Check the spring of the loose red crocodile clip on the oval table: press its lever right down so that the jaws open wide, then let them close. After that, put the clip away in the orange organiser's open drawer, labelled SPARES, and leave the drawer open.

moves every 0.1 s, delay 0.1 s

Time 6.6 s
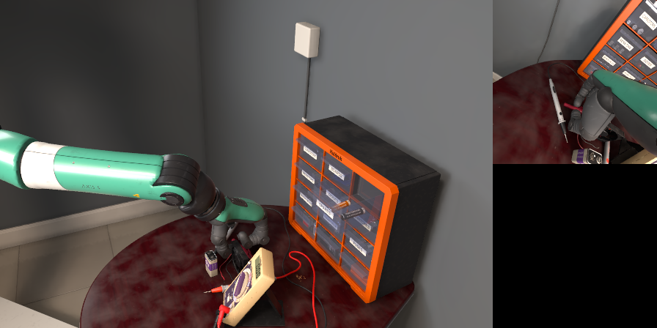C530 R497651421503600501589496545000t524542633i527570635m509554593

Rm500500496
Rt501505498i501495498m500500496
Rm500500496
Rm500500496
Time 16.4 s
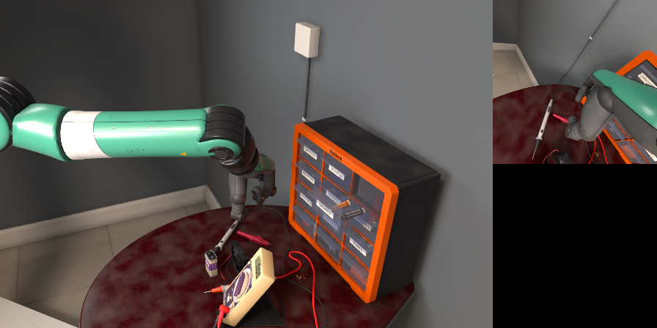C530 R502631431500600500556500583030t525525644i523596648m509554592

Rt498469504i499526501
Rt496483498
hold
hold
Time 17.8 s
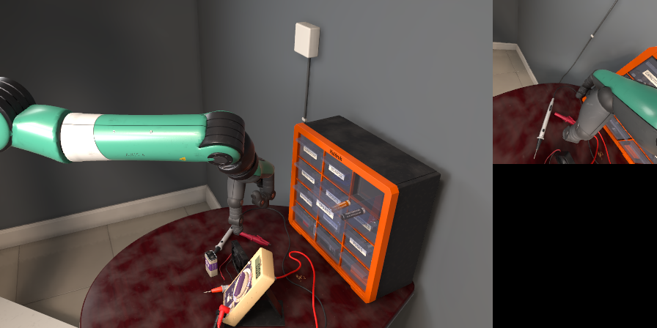C530 R502633431500600500556500583053t521508653i522610655m509554592

R499509499t500510500i500488500
R499508499500501500500t500509500i500489500
R499508500t500508500i500488500
R500508500t500509500i501488500
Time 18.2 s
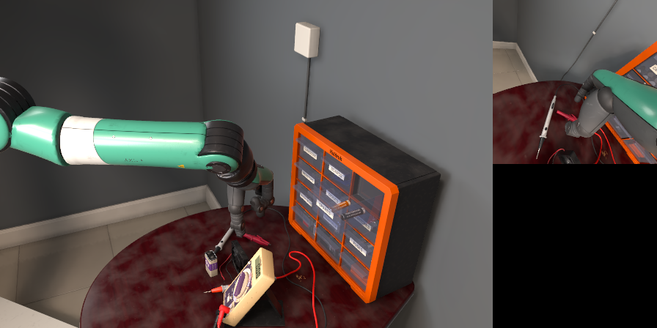C530 R502637431500600500556500583033t521521653i522595655m509554592

R500507500t500509500i501488500
R500506500t500510500i501490500
R499506500t500509500i500495500
R499506500t500504500i500496500
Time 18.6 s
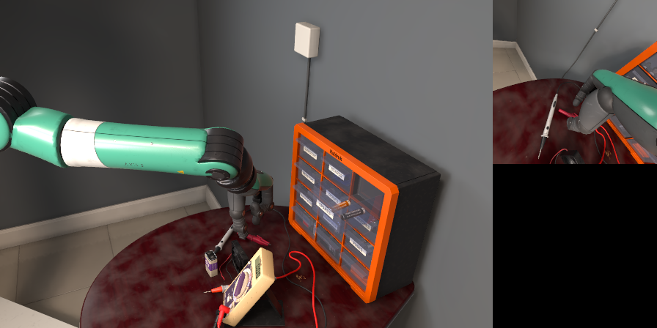C530 R502640431500600500556500583015t521532654i523582655m509554592

R499506500t500500499i500499500
R500505500t500504499i501493499m500500499
R500504500t500502500i500499500m500500501
R500504500t501504499i501496499m499500500
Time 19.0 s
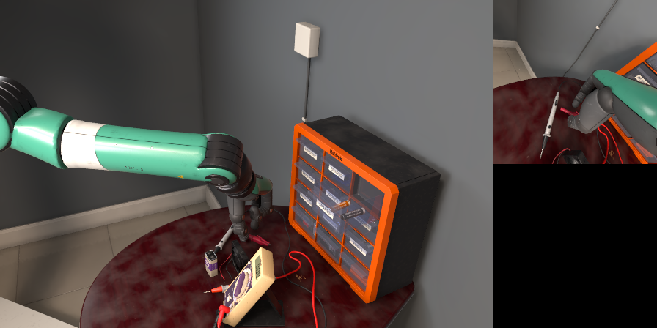C530 R501643431500600500556500583009t521536653i523577655m509554592

R500504500t500500501i500503500m500500501
R500503500
R500503500
R500503500
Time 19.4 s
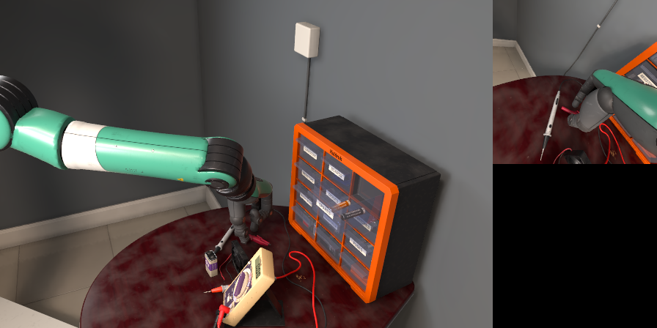C530 R501645431500600500556500583009t521537654i524579654m509554593

R500502500
R500501500t500500499
R500501500
hold
hold
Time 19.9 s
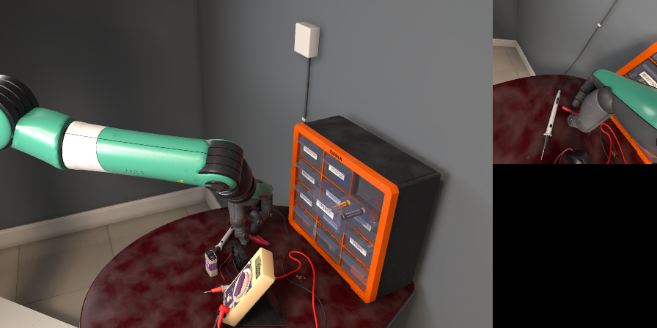C530 R501646431500600500556500583009t521537653i524579654m509554593

hold
Rt500504500i500497500
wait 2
Rt500503500i500496500
Rt499503500
Rt500503500i501496500
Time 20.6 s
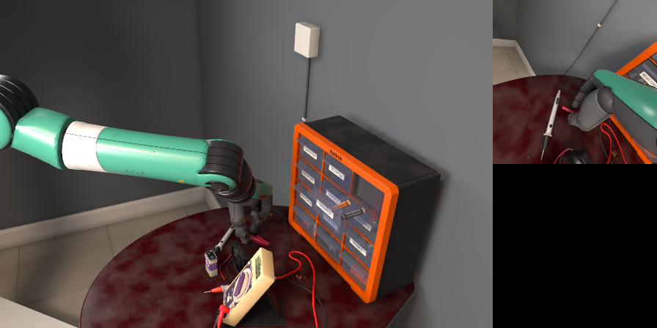C530 R501645431500600500556500583004t522541653i524577655m509554593

Rt500503500i501496500
Rt500503500i500496500
Rt500503500i500496500
R500501500500500500500t500499500i500499500
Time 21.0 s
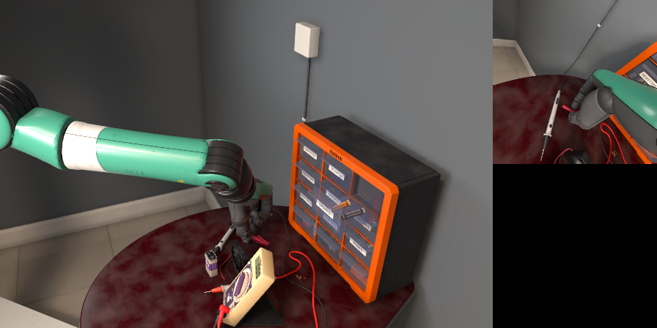C530 R501645431500600500556500583000t521544653i524573655m509554593

Rt501503499i501496499m500500499
Rt501507498i501493498m500499496
Rt501509497i502491497
Ri501492497m500500496
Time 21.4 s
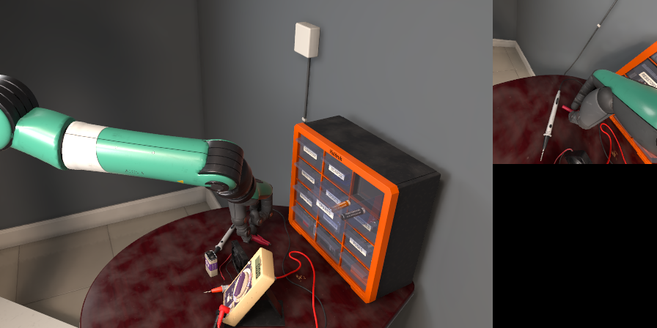C530 R502645431500600500556500583000t522545653i524572655m509554591

Rt500509498i501491497m500500496
Rt501509498m500500496
Rm500500496
Rm500500496
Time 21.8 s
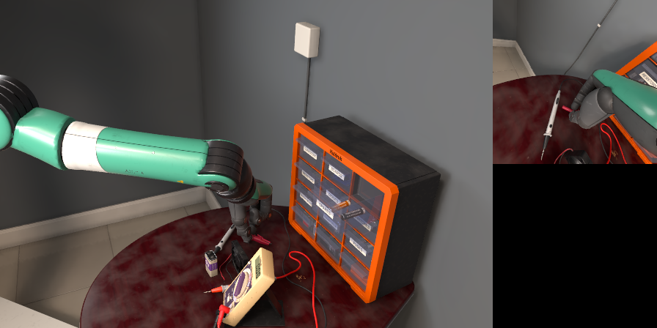C530 R501645431500600500556500583000t521545653i524571655m509554586

R500498500
R500493500m500500496
R501484499
R502475498
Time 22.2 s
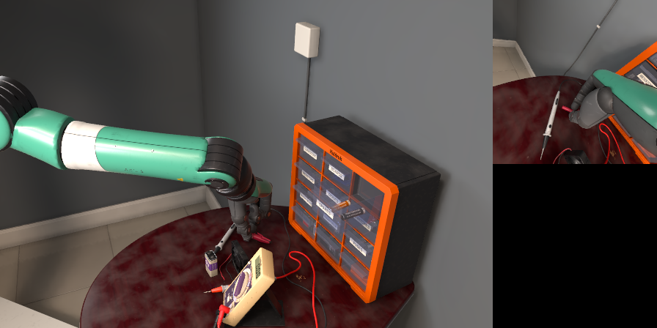C530 R501643431500600500556500583000t521545653i524571655m509554581

R504467496500501500500m500501498
R506459494500504500500
R508455493501509501500
R508455492501514501500
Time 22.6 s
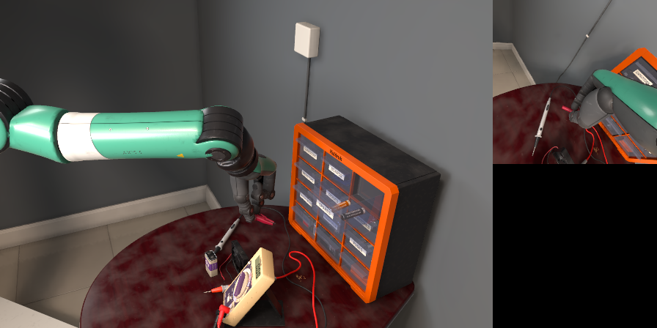C530 R503628428500600500560500580000t521545653i524571655m509555579

R508458491501517501500
R508462492502517501500
R508466492502517501500
R508468491501518501500
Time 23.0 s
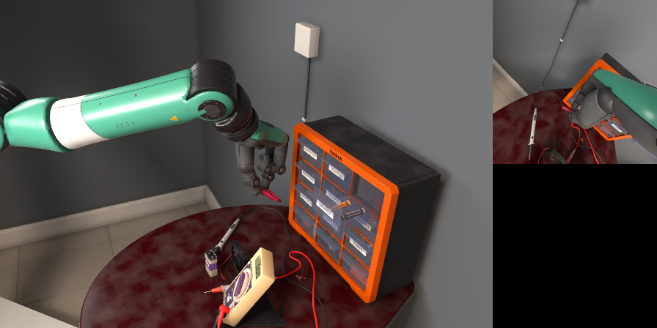C530 R507610425499600503578499563000t521545653i524571655m509555579

R509470491501518501500
R510472490501517500500
R510474489501517500500
R511474488501518501500
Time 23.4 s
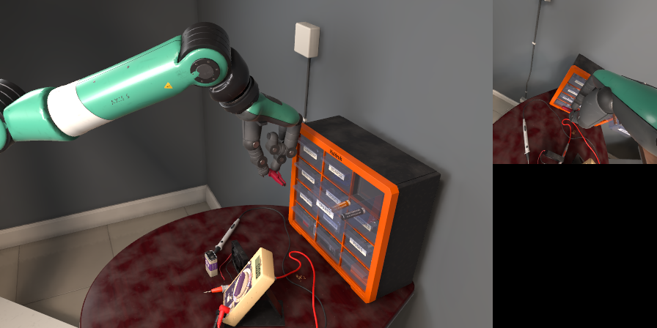C530 R511597421499600505592499539000t521545653i524571655m509555579

R512475486501518501500
R513477485501517501500
R515479483501517501500
R517481481500518500500
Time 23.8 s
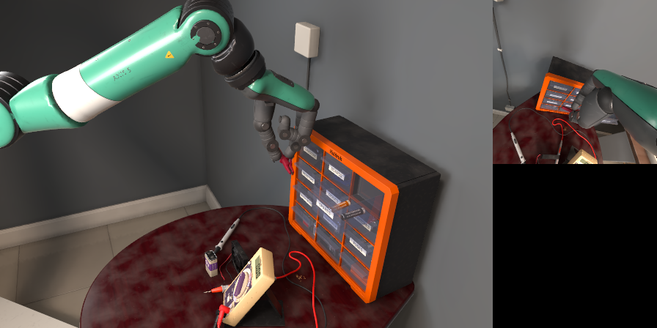C530 R516586414499600508599500513000t521545653i524571655m509555579

R519483478500518500500
R521486475501517500500
R524488472501517500500
R526490471501517501500
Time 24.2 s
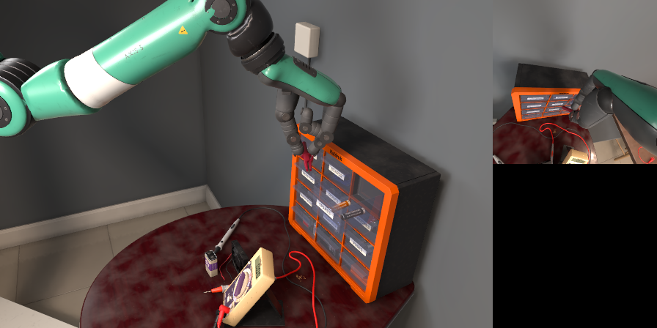C530 R525579404501600509599501486000t521545653i524571655m509555579

R526493473500514500500
R524498477500509500500
R519504484500504500500
R513508492
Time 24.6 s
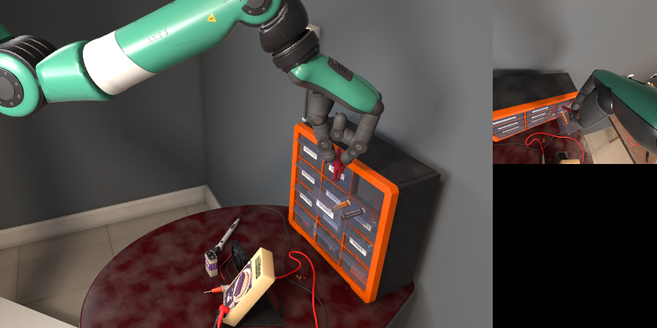C530 R536577393501599511595503468000t521545653i524571655m509555579

R506508498499500499500
hold
hold
hold
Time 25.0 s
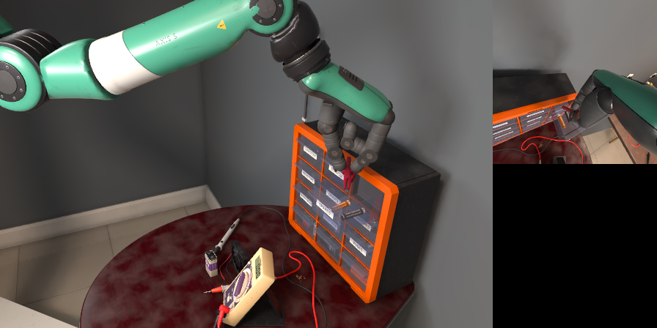C530 R539580392501599510595502468000t521545653i524571655m509555579

R501505501499502499500
R502510501499504499500
R501514501
R500516500500502499500
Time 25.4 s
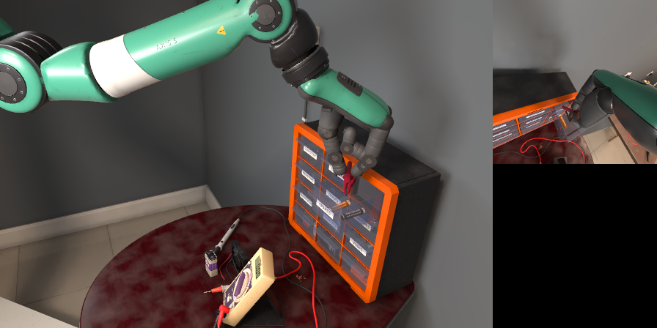C530 R539583392503600509594501465000t521545653i524571655m509555579

R500517500
R500517499500501500500
R499514498
R499512497
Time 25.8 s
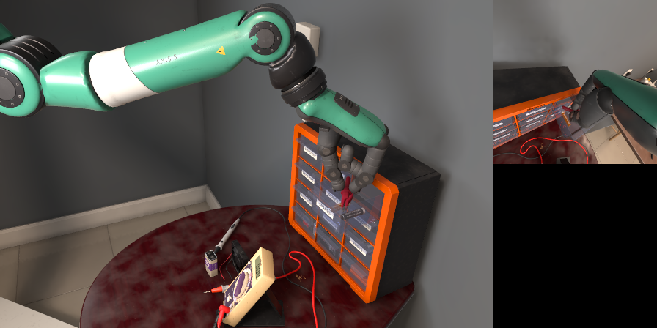C530 R539589392503600509593500463000t521545653i524571655m509555579

R499511497
R499510498
R500507499
R500504500
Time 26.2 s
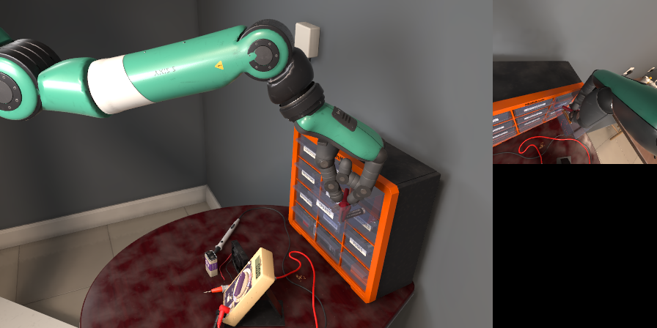C530 R539595391503600509593500463000t521545653i524571655m509555579

R500502500
hold
Rt502509497i501492498m500501500
hold
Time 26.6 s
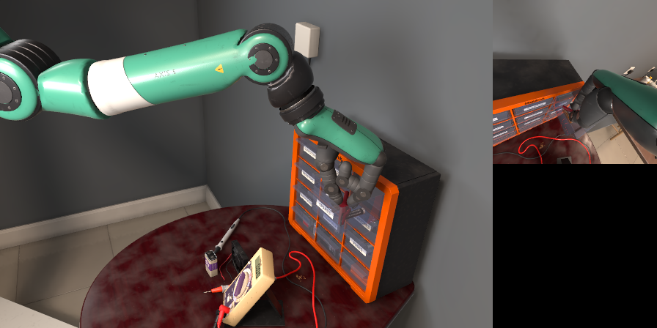C530 R539596391503600509593500463000t521545653i524571655m509555579

Rt502507498i501494498
Rt500502499i500498499
Rt500499500i500500499m500499500
Rt500498500i500501500
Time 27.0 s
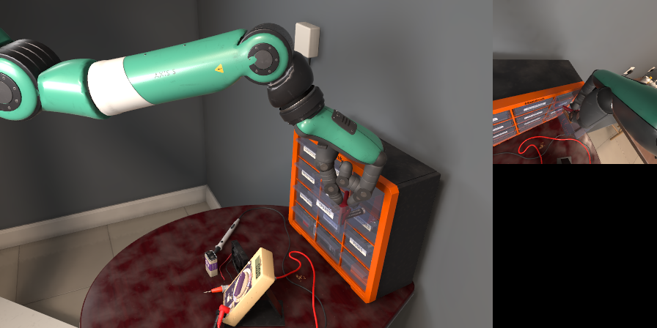C530 R539596391503600509593500463000t521545653i524572655m509556579

Rt500498500i500502500
Rt500498500i500503500
Rt500496500i499504500
Rm500500502
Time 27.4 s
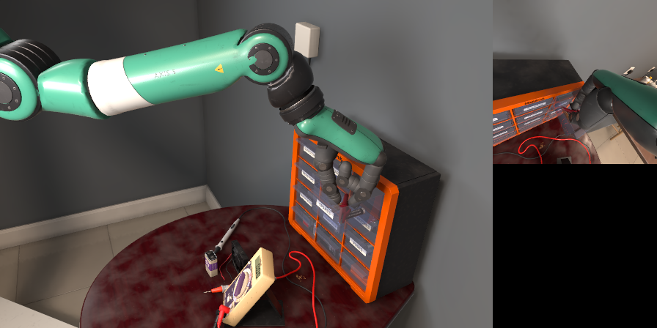C530 R539596391503600509593500463002t521542653i524574655m509555579

Rm500500505
Ri500501500m500499505
Ri500501500m500500509
hold
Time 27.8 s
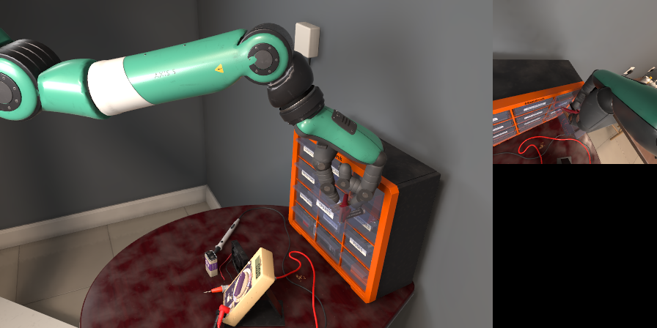C530 R539596391503600509593500463006t521539653i524577655m509554584

R500499500
R500494500m499500503
R499488500m499500503
R499478500
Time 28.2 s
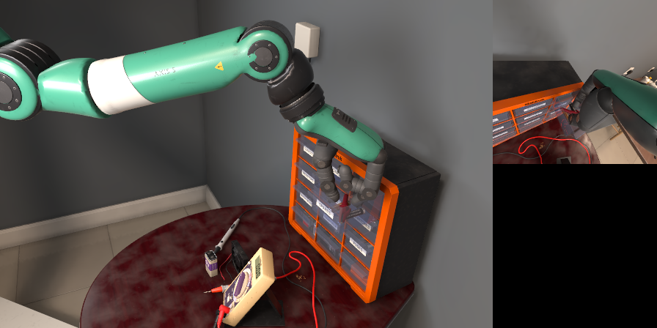C530 R539594391503600509593500463006t521539653i524578655m509554590

R499470499m500500502
R496461497
R492456495
R486459493
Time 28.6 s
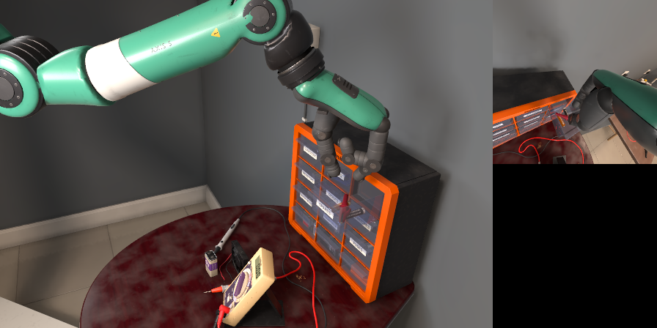C530 R537580390504600509593500463006t521539653i524578655m508554593

R481467491
R479477490
R481484490
R485491492
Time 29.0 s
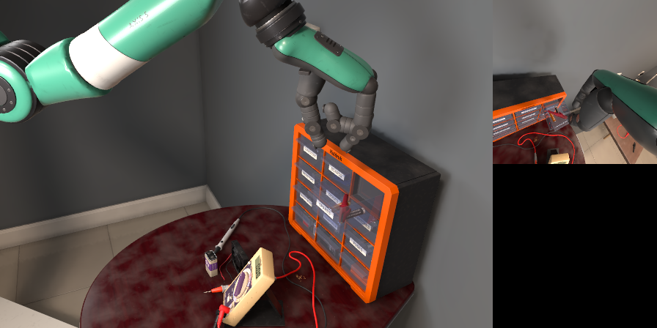C530 R529566386504600509593499463006t521539653i524578655m508554593

R489495494
R494498497
hold
hold
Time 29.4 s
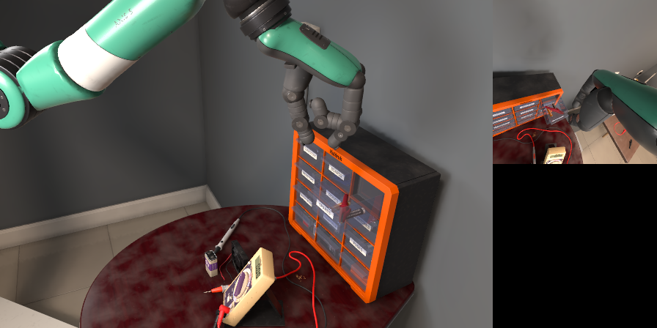C530 R525564384504600509593500463006t521539653i524578655m508554593

hold
hold
hold
hold
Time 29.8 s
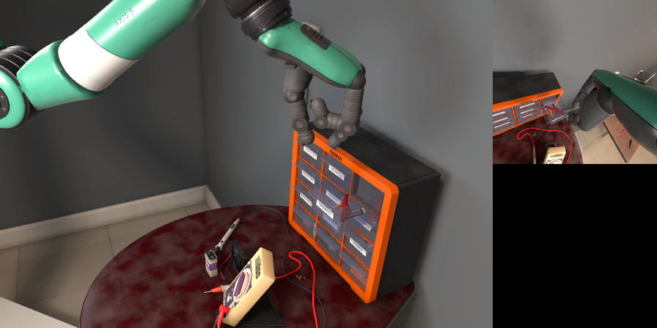C530 R525564384503600509593500463006t521539653i524578655m508554593

hold
hold
hold
hold
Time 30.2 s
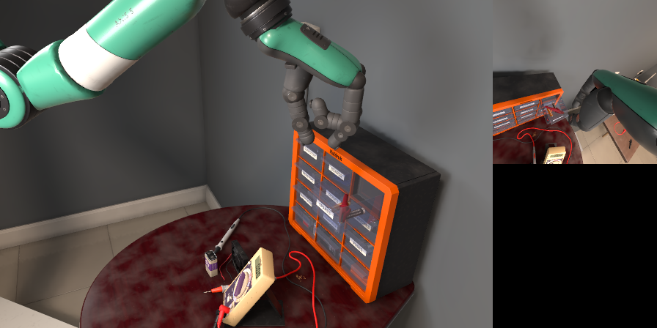C530 R525564384503600509593500463006t521539653i524578655m508554593

done
